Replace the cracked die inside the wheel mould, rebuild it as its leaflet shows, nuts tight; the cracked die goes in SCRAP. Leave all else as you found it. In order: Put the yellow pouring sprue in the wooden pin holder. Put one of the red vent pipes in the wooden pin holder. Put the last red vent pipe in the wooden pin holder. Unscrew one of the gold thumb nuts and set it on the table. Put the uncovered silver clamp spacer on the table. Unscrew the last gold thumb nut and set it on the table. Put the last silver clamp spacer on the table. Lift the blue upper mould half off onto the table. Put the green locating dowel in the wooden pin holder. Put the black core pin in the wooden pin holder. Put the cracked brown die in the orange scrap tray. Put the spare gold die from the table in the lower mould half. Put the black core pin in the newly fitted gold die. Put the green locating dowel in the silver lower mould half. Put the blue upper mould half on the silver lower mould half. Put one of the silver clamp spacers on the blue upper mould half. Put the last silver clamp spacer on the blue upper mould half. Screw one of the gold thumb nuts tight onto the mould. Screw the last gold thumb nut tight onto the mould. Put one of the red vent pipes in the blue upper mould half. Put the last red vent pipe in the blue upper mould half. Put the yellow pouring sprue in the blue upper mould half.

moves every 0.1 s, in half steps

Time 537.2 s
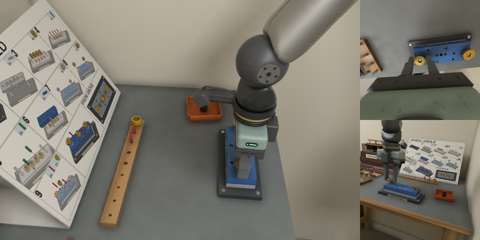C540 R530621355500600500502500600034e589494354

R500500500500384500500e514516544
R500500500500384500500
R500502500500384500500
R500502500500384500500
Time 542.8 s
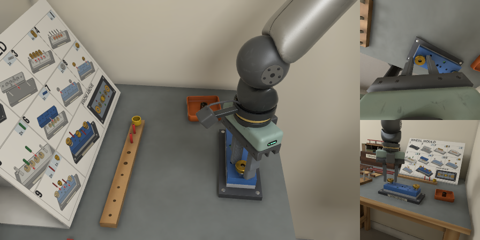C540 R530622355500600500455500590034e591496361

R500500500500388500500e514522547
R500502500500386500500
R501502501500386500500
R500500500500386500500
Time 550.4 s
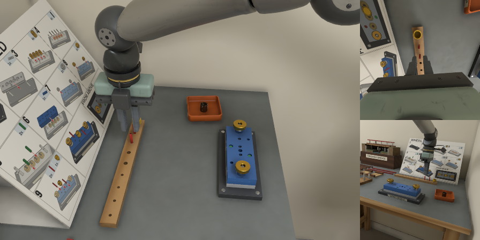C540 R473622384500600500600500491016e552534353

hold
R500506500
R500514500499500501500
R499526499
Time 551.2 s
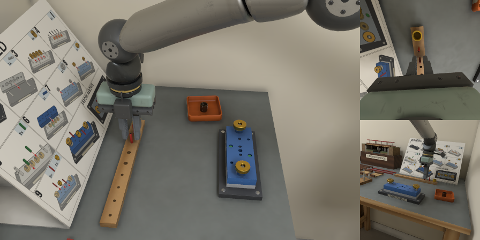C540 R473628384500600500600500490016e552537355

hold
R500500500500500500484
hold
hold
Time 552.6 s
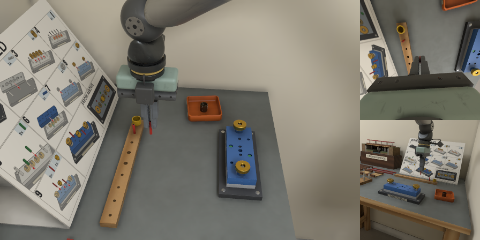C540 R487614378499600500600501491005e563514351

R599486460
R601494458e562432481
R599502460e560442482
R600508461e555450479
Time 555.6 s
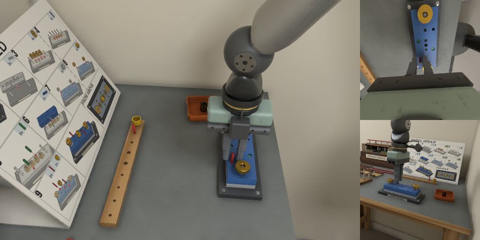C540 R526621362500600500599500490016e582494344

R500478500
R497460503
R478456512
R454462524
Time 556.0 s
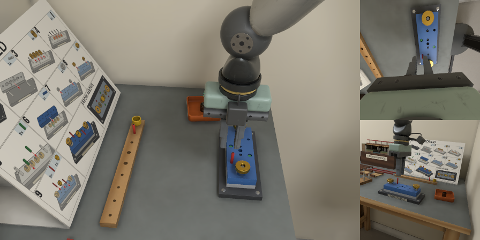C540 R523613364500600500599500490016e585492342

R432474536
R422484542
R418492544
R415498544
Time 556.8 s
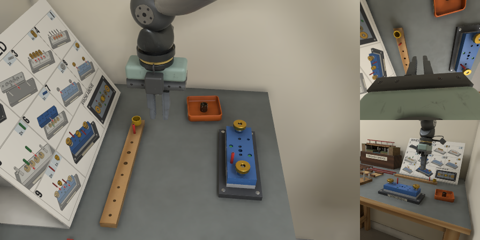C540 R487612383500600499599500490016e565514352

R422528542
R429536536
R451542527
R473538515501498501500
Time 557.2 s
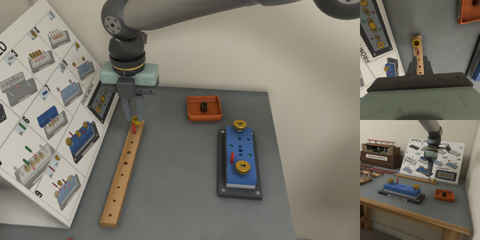C540 R474620390500600500599500490016e554534357

R488520505
hold
R500500500
hold
R500502500
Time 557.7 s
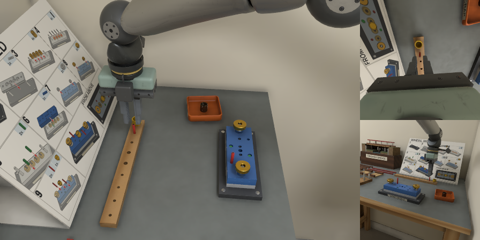C540 R473622390500600500600500491016e553537357

R500506500
R500514500
R500524500
R500532500
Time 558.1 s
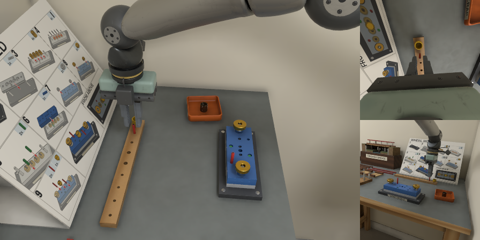C540 R473625390500600500600500491016e553538357

R500522500
R500508500
hold
hold
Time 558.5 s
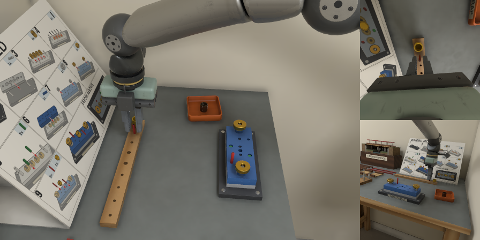C540 R473628391500600500600500491016e552539357

R500500500500500500484
hold
hold
hold
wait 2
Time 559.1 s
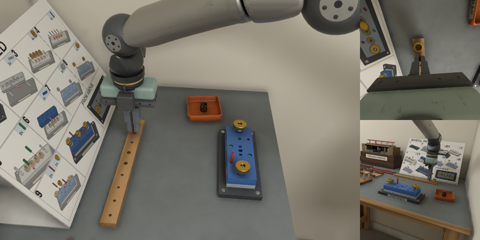C540 R473628391500600500600500491005e552539357

R500484500
R504468499
R520452495
R544448492
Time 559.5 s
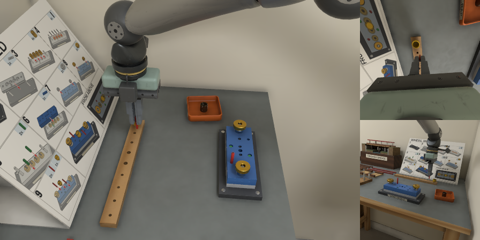C540 R476620390499600500600501491005e554534357

R570452487
R588464483
R595476482
R598484479e564422492
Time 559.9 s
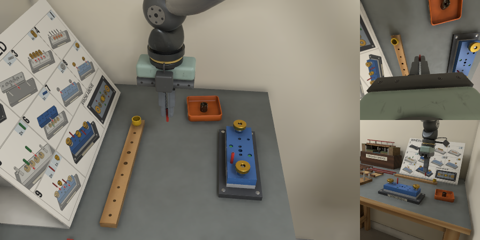C540 R496613386499600500600501491005e567512354

R600492481
R600496481
R600500481
R600504481
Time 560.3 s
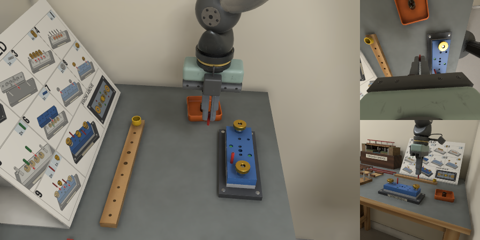C540 R518612382499600500600501491005e580498351

R598510482
R591516481
R570524487
R544526492
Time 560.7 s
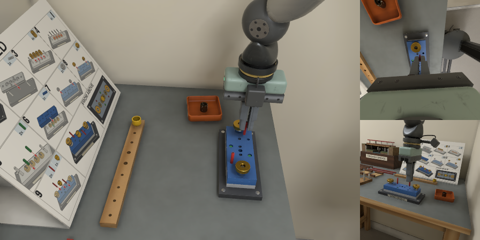C540 R536617378499600500600501491005e590491349

R521518497
hold
hold
hold
hold
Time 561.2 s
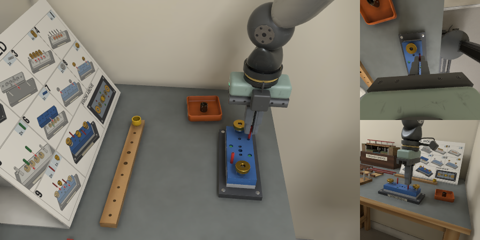C540 R537618378500600500600500491005e590491349

R499502499
R497506500
R499512501
R500516500
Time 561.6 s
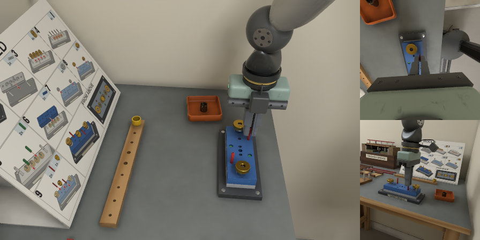C540 R537619378500600500600500491005e589492349

R500518500
R500522500
R500522500
R500522500
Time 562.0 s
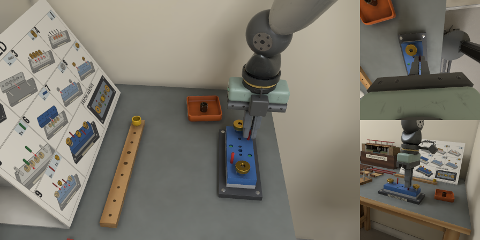C540 R537621378500600500600500491005e588493350

hold
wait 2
R500512500
R501504499
R501502499
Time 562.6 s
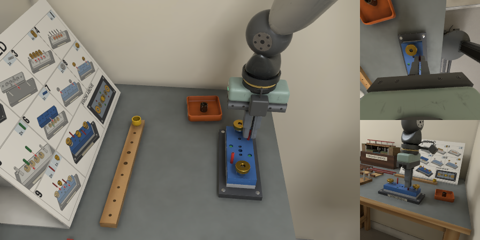C540 R537621378500600500600501491005e588493350

R500502500499500499511
hold
hold
hold
R500496500
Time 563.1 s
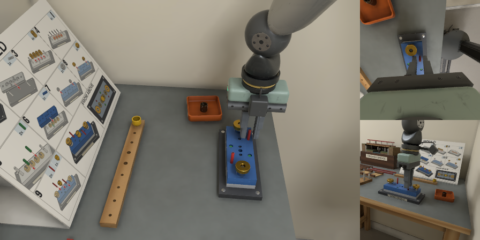C540 R537621378500600500600500491016e588493350

R500478500e516490496
R496460501e523484492
R471456507e509492495
R443462518500500500516
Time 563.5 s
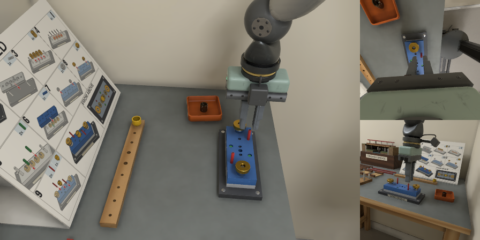C540 R534614379500600500600500491016e590491349

R418476527
R407484532
R403494533
R401500532
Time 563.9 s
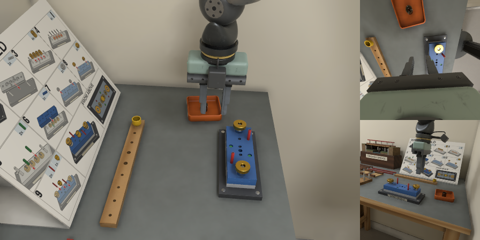C540 R518610385501600500600499491032e581499352

R400506533
R400510533
R403516533
R404522532
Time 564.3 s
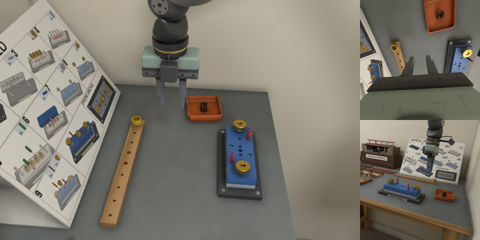C540 R493612393501600499600499491032e566515357

R408532531
R415542530
R443548521
R470546512
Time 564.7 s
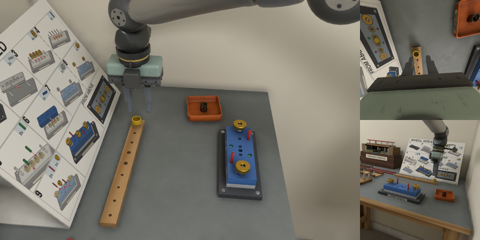C540 R476621398501600499600499491032e554539360

R487526507
hold
hold
hold
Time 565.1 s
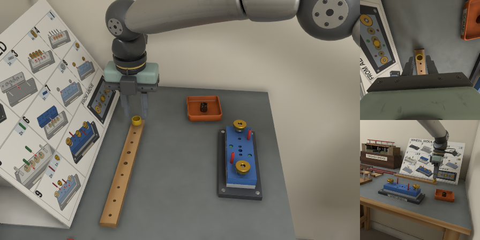C540 R474624399500600500600500491032e553543361

R499506499
R499512499
R500520500
R500526500
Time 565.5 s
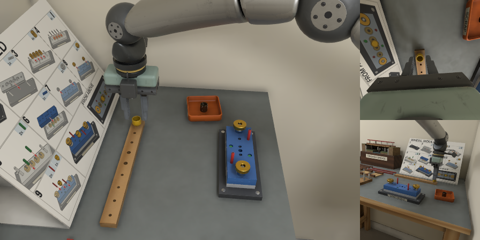C540 R474627399500600500600500491032e552544361

R500520500
hold
hold
R500500500500502500468
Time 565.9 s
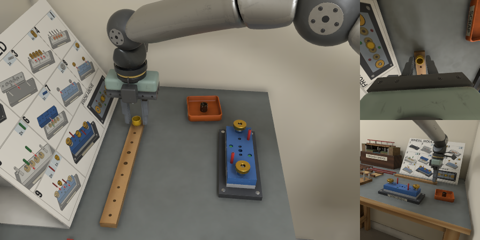C540 R474629399500600500600500491032e552545361

hold
hold
hold
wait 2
R500486500
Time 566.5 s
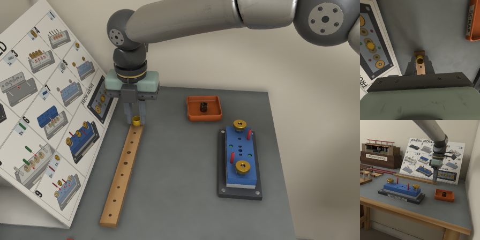C540 R474629399500600500599500490021e552545361

R504470499
R519454491e521444499
R539448480e535412497
R562452470
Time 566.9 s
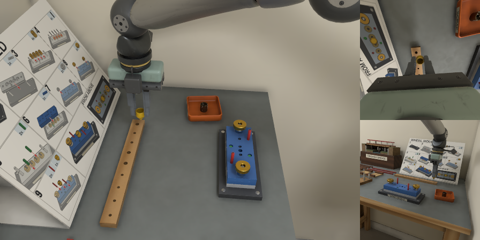C540 R478621397500600500599500490021e556533360

R579464462500500500500
R588476456
R591484454
R591492454
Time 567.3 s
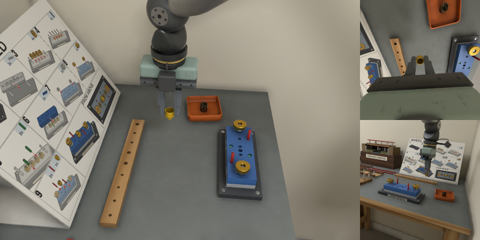C540 R497614388499600500599501490021e569511355

R589496455
R589500455
R589504455
R589512455
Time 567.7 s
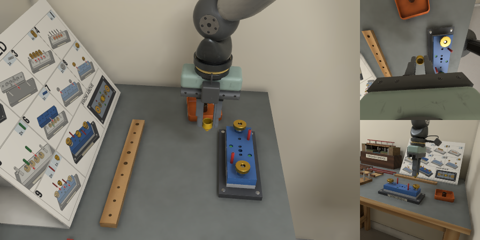C540 R517614378499600500599501490021e580497349

R582518459
R562524467
R540526479e510494502
R519518491
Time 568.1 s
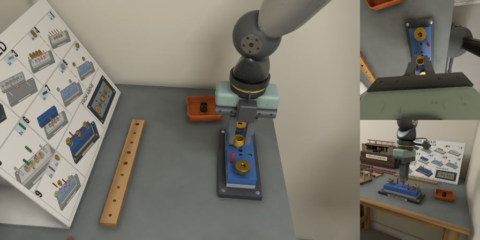C540 R531619370500600500600500490021e586492346

hold
hold
hold
R500502500
R500506500
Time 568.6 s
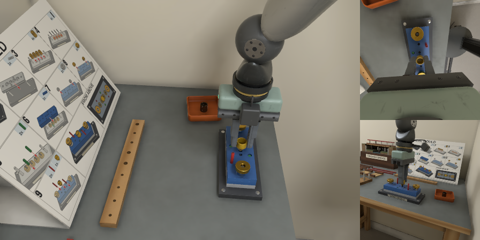C540 R532620370500600500600500490021e586493347

R500512500
R500514500
R499510499
R499506499
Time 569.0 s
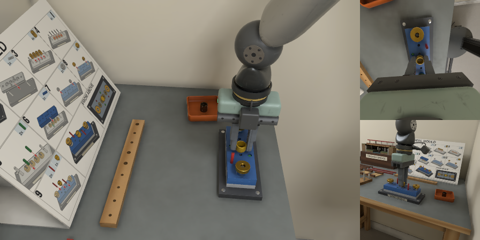C540 R531622370500600500599500490021e584494347

hold
hold
R499502499500498500511
hold
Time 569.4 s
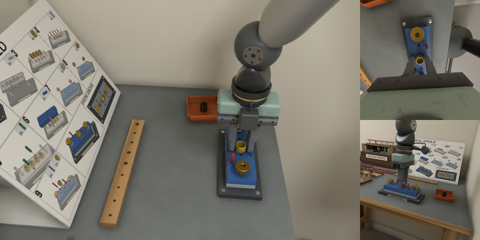C540 R531623370500600500600500490026e584494347

hold
hold
R501496501
R501482501
R500464500
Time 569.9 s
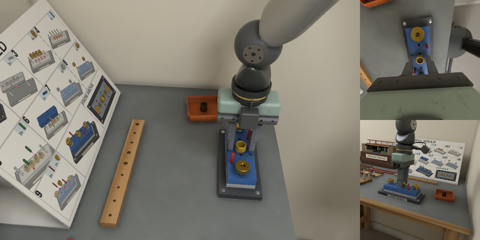C540 R531621370500600500600500491032e585493347

R501440499
R506422500500500500538
R513408499
R521408499
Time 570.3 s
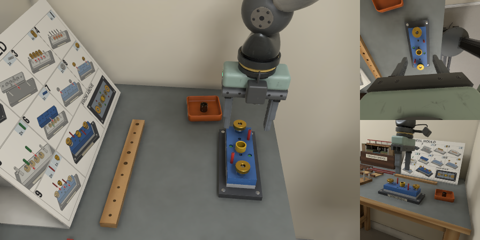C540 R533605370500600500600500491070e595486341

R531432498
R533462497
R520484498
hold
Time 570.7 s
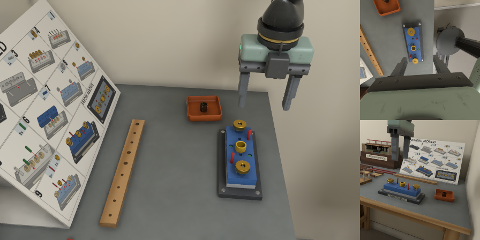C540 R539594369500600500600500491070e604481337

hold
hold
hold
hold
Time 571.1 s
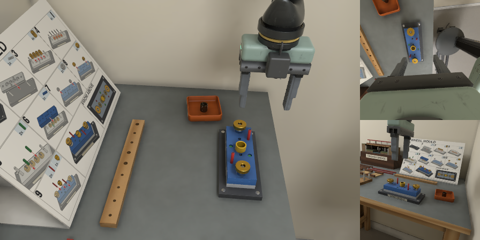C540 R539594369500600500600500491070e603481337

hold
hold
hold
hold
